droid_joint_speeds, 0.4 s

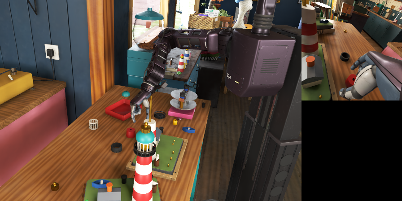R joints 80 57 -108 121 39 -38 80, 451 -101 88, -8 32 -94, 97 24 0, 33, tips 12 8 104, 13 70 105, 5 36 62, -8 34 55, -18 33 50. Torso joints 740. Base. Camera 668 855 652, -23 -87 -44, -97 23 5

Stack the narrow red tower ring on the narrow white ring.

[-0.36, 0.15, 0.22, -0.22, -0.27, 0.25, 0.44, 0.59, 0.000, 0.000, 0.000, 0.000, 0.000, 0.000, 0.000, 0.000, 0.000, 0.000, 0.000, 0.000, 0.000, 0.000, 0.000, 0.001, 0.000, 0.000, 0.000]
